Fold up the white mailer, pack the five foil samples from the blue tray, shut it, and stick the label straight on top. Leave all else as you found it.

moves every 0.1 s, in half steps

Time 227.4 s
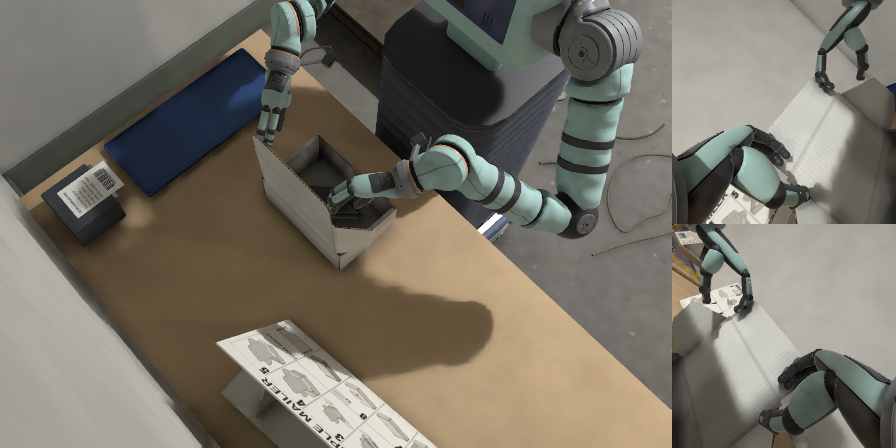C566 R478786423486589457473455415039t514514604i517565605m504566605e497802520 L512786386456589491587545519039t515486605i517434605m503434605e615794386

Rt498499500
R503498503 Lt498501499
hold
hold
L500498500
L500500500
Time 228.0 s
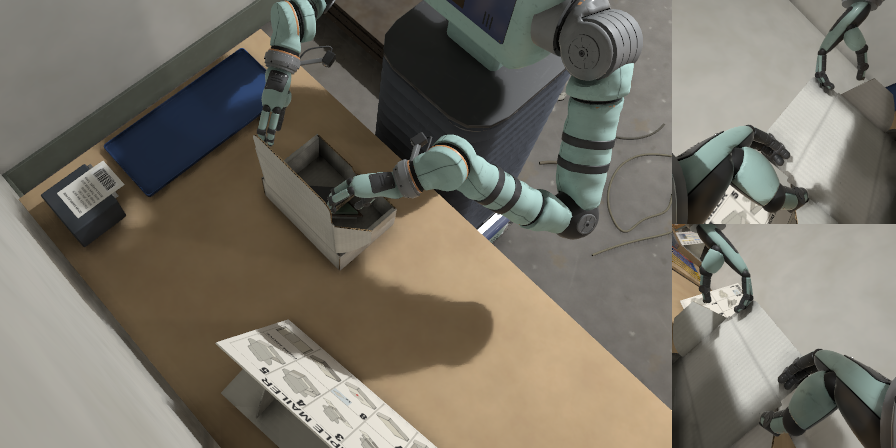C566 R479786423487589457473455415039t513513604i517565605m504566605e496802519 L512786386456589491587545519040t513487604i517434605m504434605e615794386

Lm499500500
hold
Lm499501500
hold
R485498519t500498500i500503500m500502500 L496474505501496496500t500495500i500505500m500505500
R454500548500500497500 L488432508506488489500m500505500
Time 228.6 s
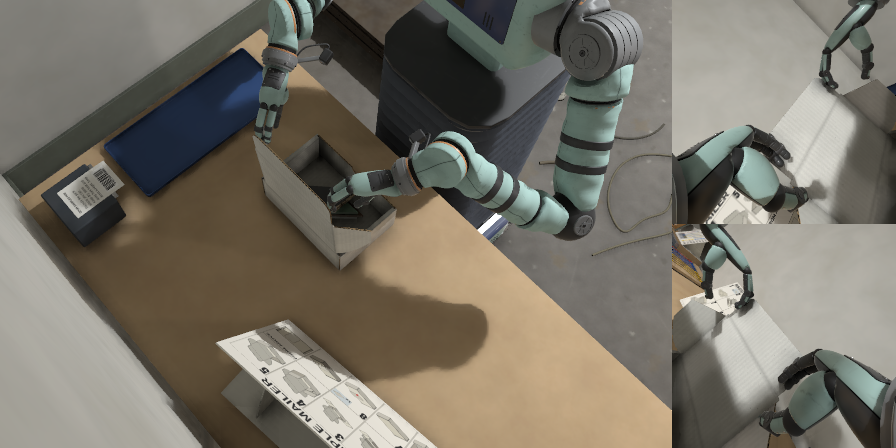C566 R477786424487589457472455415040t513513604i517566605m504566605e496801521 L512785386457590491588544520038t513487604i517435605m503436605e613794385

R440506552498496486500 L475422516511476480500m500505500
R447514531498490468500 L462446521514466470500t500496500i500504500m500504500
R458518507498488455500e471478510 L456464523518458465500
R468520492499488453500e476482491 L456470523519456464500t500499500i500501500m501500500
R477520484499488453500 L453476514516460464500t500492499i500505499m500503499
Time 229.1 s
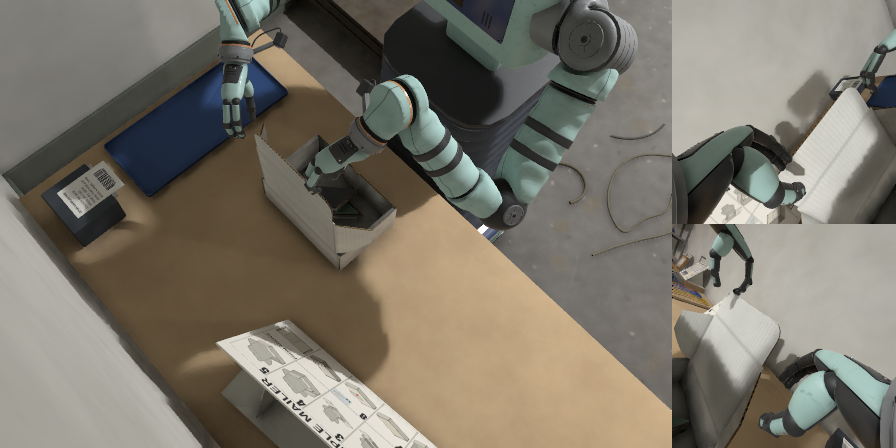C566 R465791430518588456467463413043t513512604i517568605m504568605e488796529 L502772391485599496584515552027t513481604i517441605m503442605e580781384

R482520481499488453500 L444482499514466470500t501482495i500511497m500507498e404434520
R482522481498488452500 L457502493509474479500t500500501i500500501m500500501e446448503
R484522479496488453500 L483534496505488491500t500505501m500497501
R490514484498490465500 L501552498i500494502m500496501
R499502492500496484500 L507552501
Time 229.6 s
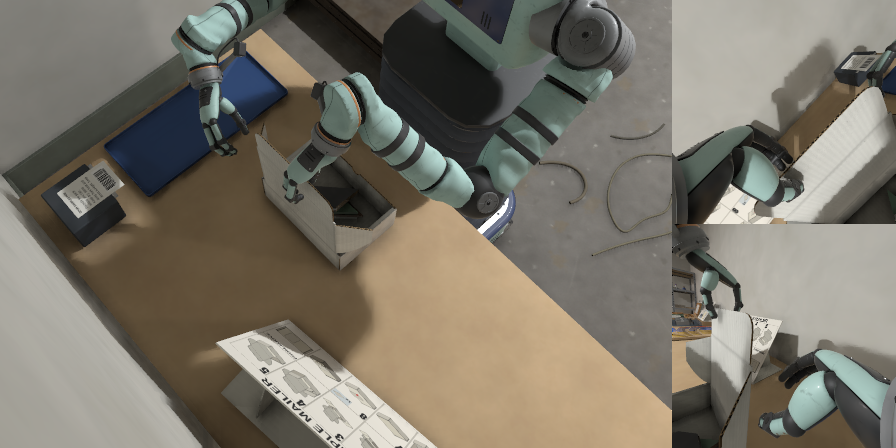C566 R461797425558570459465477409043t513512604i517568605m504568605e483792522 L494778391502600502574497567023t513478604i518442606m503442605e569775387

L506540502
L504526501
L504514501
R502498501500500500500
hold
